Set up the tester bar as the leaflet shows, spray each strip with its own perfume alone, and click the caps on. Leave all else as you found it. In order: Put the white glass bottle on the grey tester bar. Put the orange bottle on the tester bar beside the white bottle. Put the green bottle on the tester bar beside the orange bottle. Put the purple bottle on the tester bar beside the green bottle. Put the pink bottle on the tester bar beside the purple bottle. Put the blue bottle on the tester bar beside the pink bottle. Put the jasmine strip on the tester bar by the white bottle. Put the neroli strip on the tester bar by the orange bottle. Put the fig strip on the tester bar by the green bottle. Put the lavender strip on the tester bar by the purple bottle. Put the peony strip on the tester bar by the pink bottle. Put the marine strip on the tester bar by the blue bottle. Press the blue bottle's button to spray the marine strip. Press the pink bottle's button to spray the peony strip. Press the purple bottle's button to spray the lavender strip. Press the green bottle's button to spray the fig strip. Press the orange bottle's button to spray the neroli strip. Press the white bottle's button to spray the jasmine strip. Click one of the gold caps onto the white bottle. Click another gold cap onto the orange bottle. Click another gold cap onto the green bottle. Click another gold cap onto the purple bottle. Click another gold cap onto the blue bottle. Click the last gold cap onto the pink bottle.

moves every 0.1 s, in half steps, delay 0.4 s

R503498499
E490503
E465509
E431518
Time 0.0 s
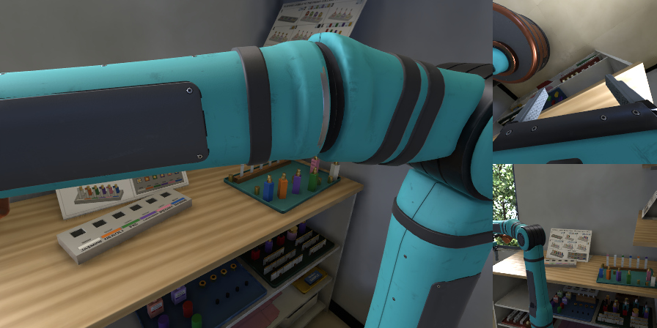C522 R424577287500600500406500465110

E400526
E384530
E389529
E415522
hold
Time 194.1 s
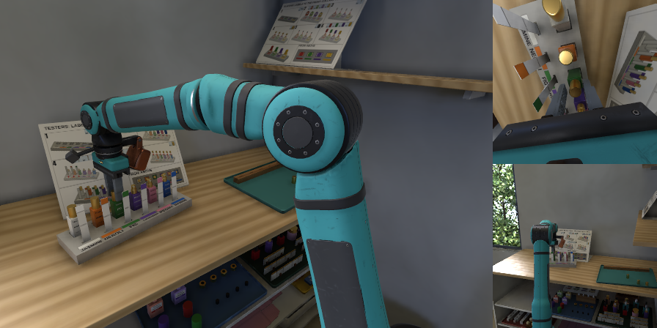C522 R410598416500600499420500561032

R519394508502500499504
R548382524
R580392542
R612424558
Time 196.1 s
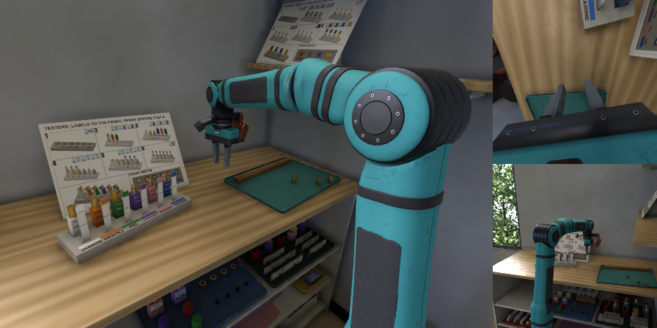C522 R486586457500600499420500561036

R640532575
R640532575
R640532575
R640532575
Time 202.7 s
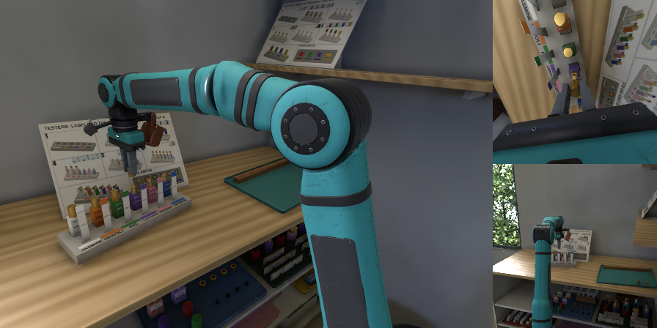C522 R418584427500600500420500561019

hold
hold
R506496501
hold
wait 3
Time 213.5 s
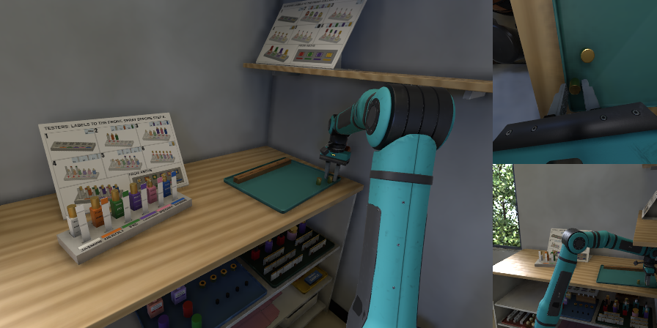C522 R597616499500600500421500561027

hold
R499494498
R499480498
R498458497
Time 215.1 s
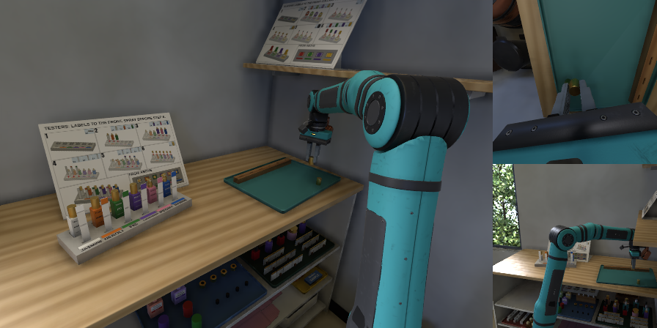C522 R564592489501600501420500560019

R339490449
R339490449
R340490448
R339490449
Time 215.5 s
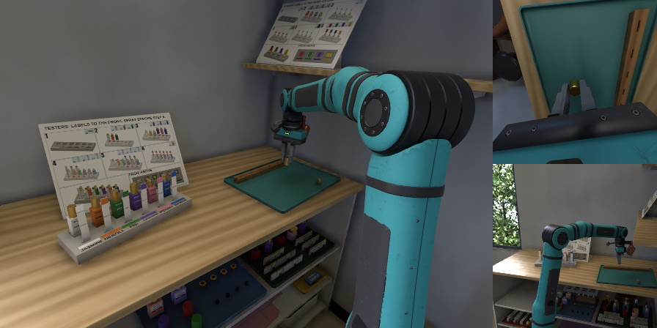C522 R541590482501600501420500560019

R339490449
R339490449
R340490448
R340490448
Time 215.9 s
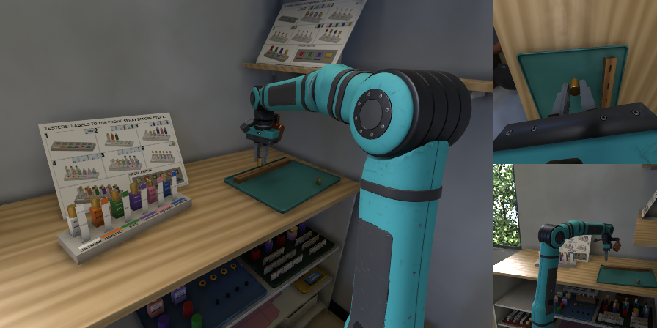C522 R515589474501600501420500560019

R340490448
R339490449
R339492449
R340492451498500501500
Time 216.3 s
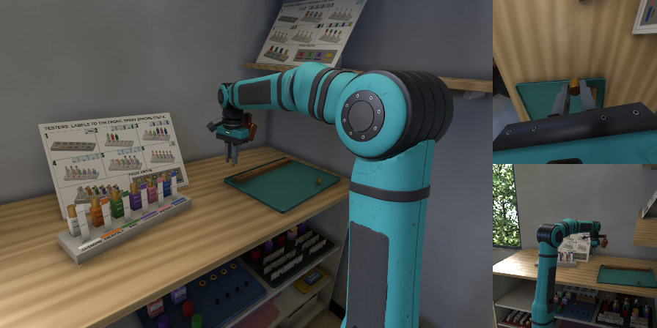C522 R485587465501600501420500560019

R345492452
R355492454
R385494464
R419498473
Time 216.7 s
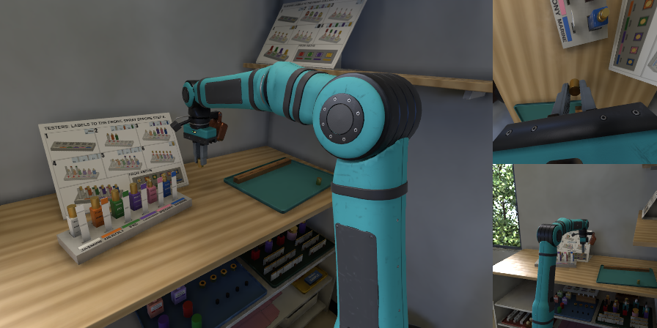C522 R462586457501600501420500560019

R459500486
hold
hold
hold
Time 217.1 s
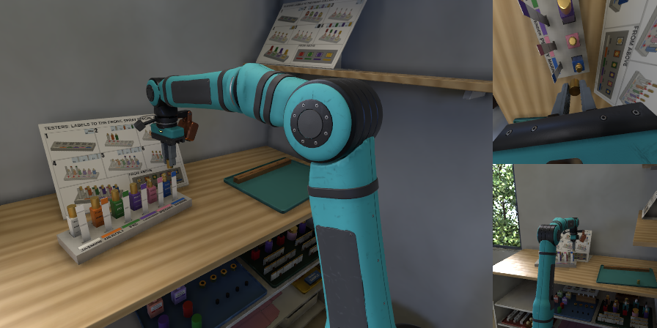C522 R439585450501600501420501560019

hold
hold
R504496499
hold
R506496501
R504498499
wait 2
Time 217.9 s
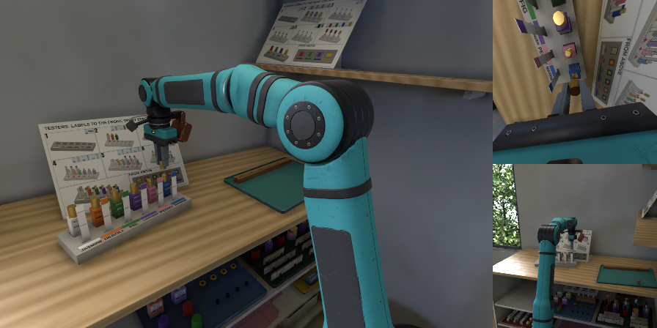C522 R435585449500600500420500560019

hold
R503506500498500501500
R503518500498500504500
R503530500
R502534499
R502532499
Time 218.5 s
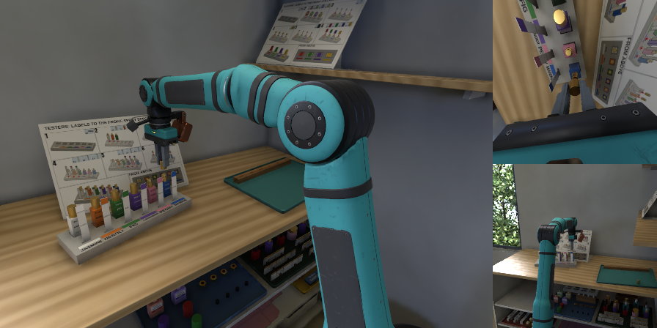C522 R436585449500600500420500560019

R502530499
R503530500
R503528500
R504532499
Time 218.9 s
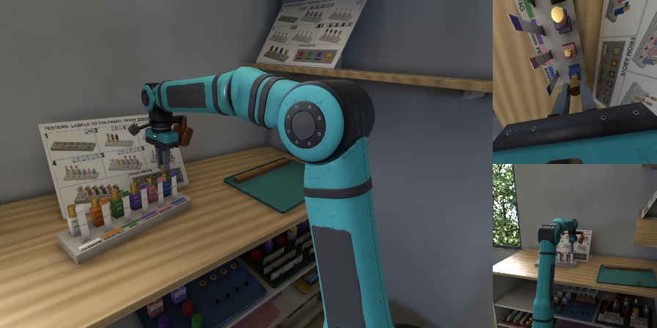C522 R436590449499600499420500560019

R502532499
R502524499
hold
hold
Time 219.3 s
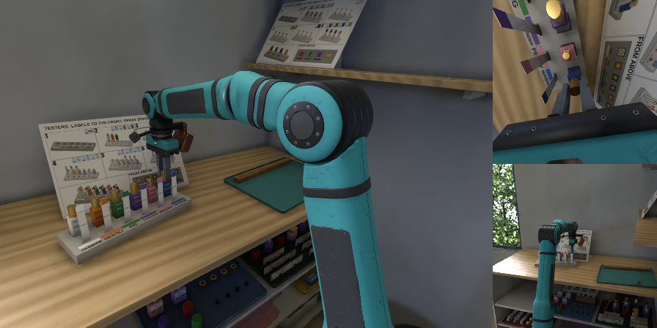C522 R436596449499600499420500560019

R503518500499500498500
hold
hold
hold
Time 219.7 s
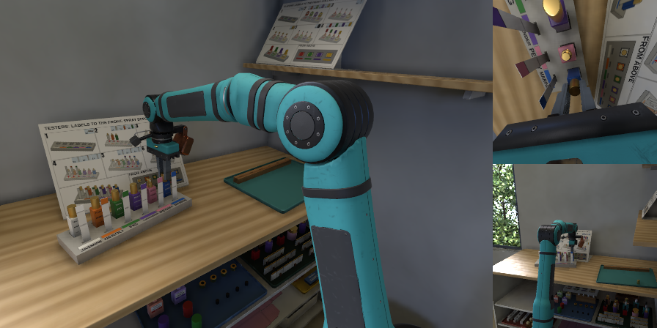C522 R436597449498600500420499561019

R502502499
R502490499
R502486499
hold
hold
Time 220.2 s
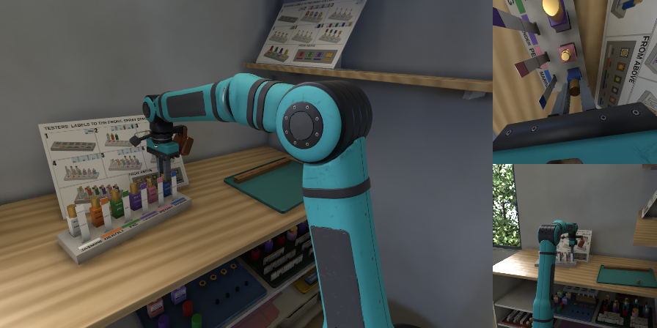C522 R436597449499600499420499561019

hold
hold
hold
hold
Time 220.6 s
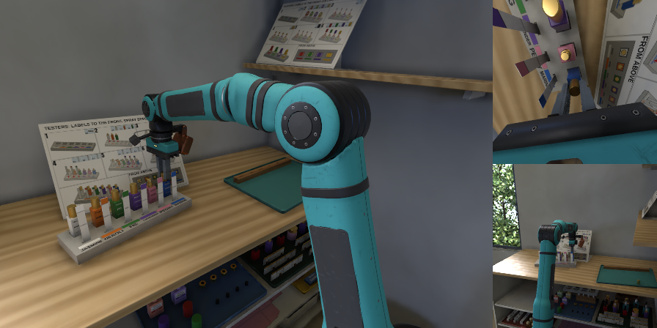C522 R436596450499600499420500561019

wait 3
R503500498
R503504498
hold
R503502500500500500513
hold
hold
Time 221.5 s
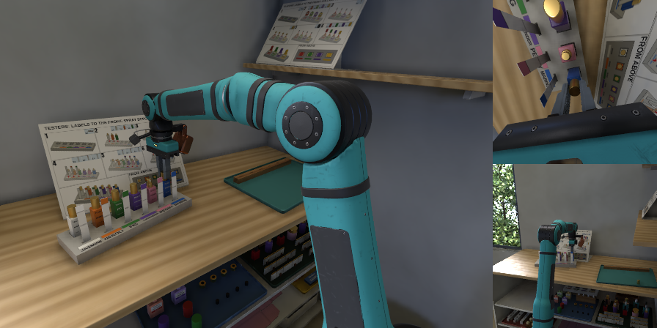C522 R436596449499600499420500561019

hold
R502494499
R502478499
R504456499502500499500
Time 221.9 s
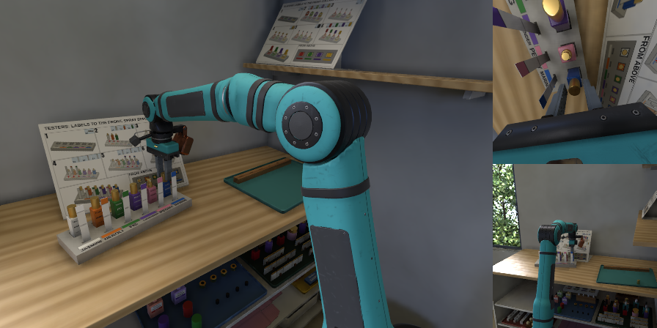C522 R436597449499600499420500561032

R511418502
R529394505502500499504
R570412520
R615452533
R647496542
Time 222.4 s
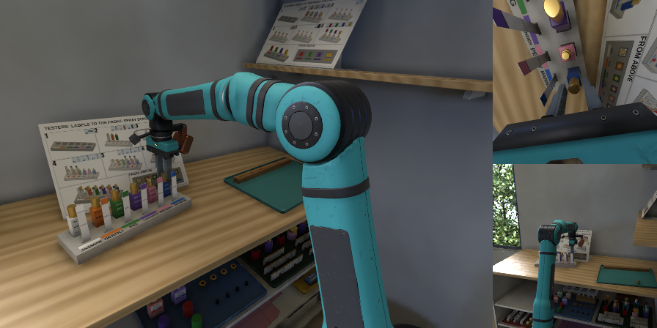C522 R436595450499600499420500561032

R659514547
R661520546
R662522548
R663524547
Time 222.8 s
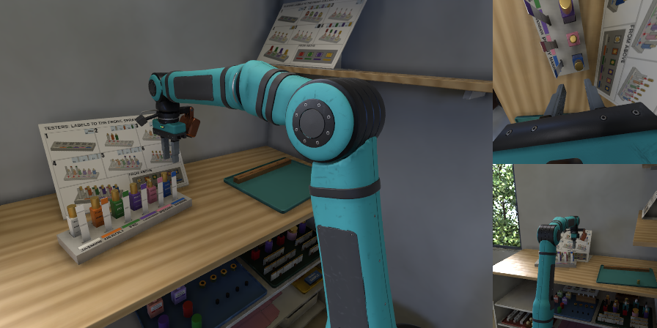C522 R445581452500600500420500561036

R663524547
R664524547
R662524548
R662524548
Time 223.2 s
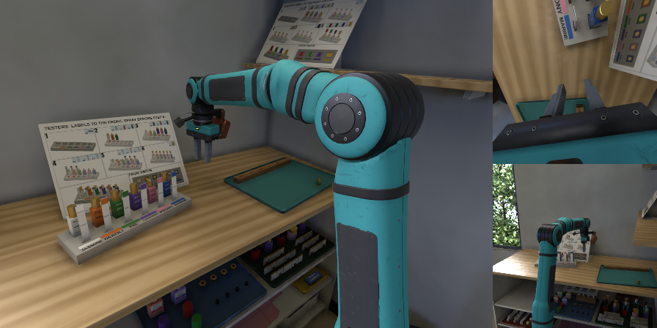C522 R470584460500600499420500561036

R662524548
R662524548
R662524548
R662526548
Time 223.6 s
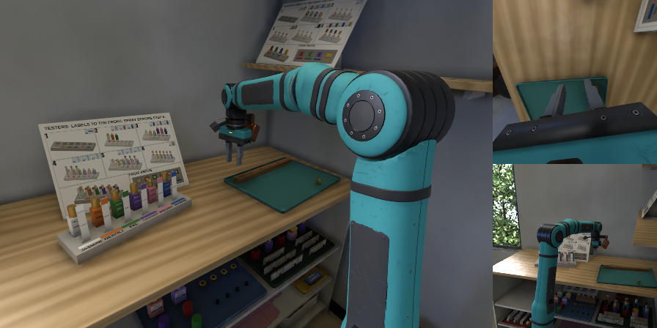C522 R497588468499600499420500561036

R664526547
R662524548
R662524548
R662524548
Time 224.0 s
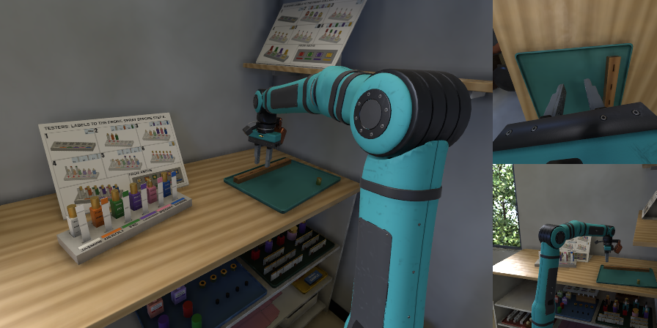C522 R523592476499600500420500561036

R661526546
R655530545
R641536541
R601544531
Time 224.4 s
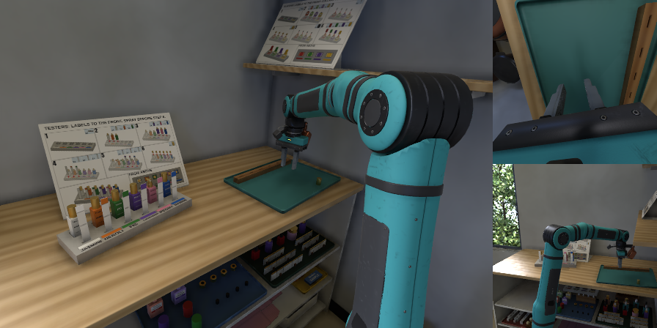C522 R553597485499600500420500561036

R559546518
R522534506
hold
hold
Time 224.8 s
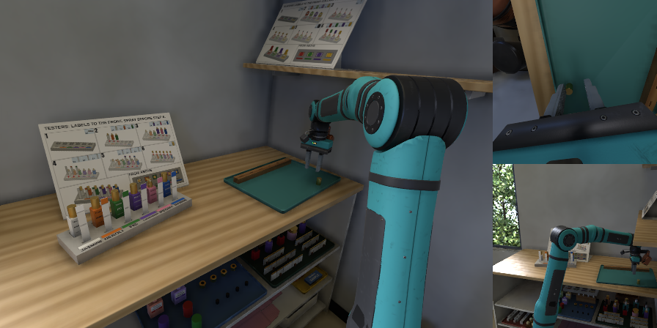C522 R578603492499600499420500561036

hold
hold
hold
hold
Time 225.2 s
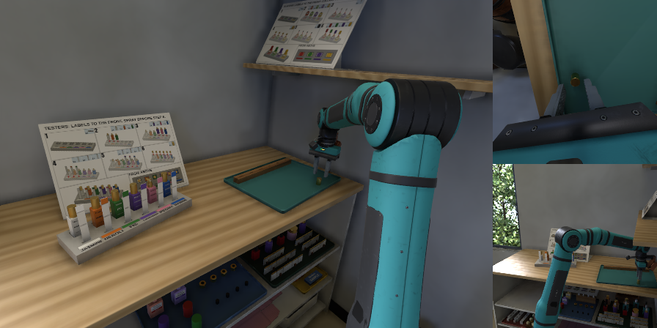C522 R583608494500600499420500561036

R496498498
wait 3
R498512497
R498526497501502502500
R498540497
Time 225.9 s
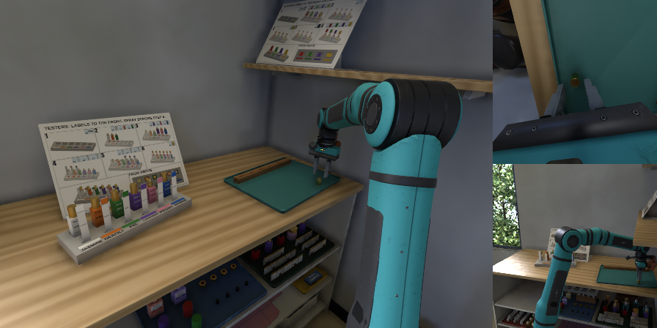C522 R583608494500600500420500561036

R498540497500502500491
R499528498
hold
hold
R499498496500500500473
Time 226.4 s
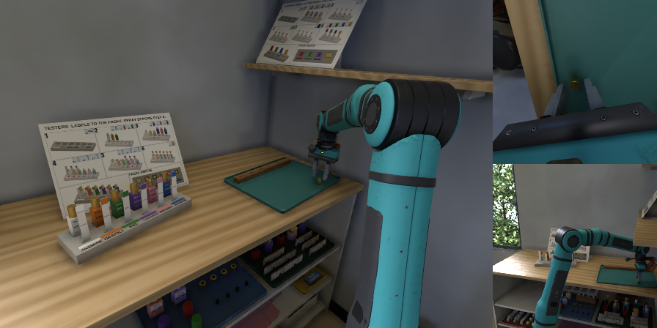C522 R583612494499600500421500561036

hold
hold
R499498498
R499494498
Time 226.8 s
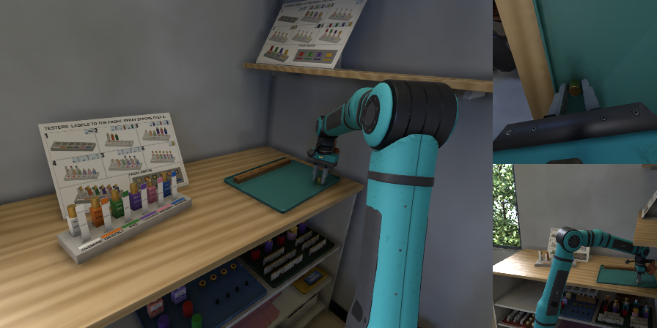C522 R583616494500600500421500561027

R499480498
R499456498
R492418496
R478386492
R442378477
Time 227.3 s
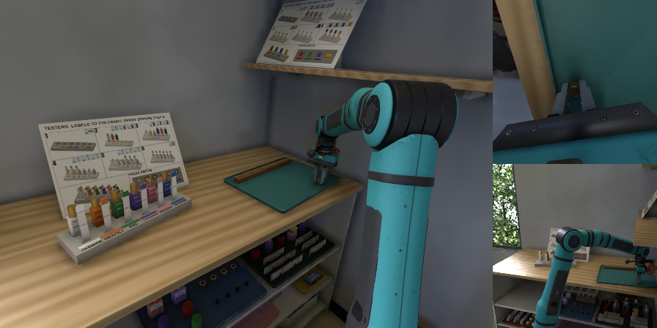C522 R583616494500600500421500561019

R405394462
R370428449
R351454446
R343472442
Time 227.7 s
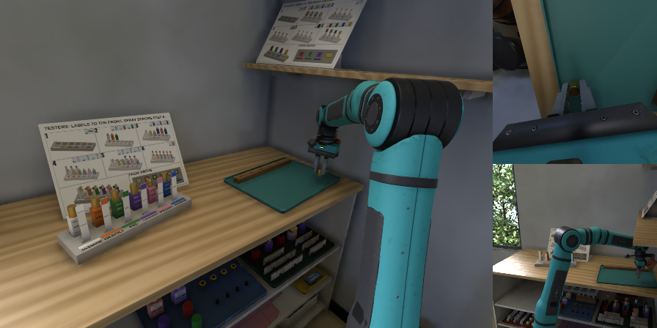C522 R581603493500600500421500561019

R341478442
R341480439
R339480440
R341480441
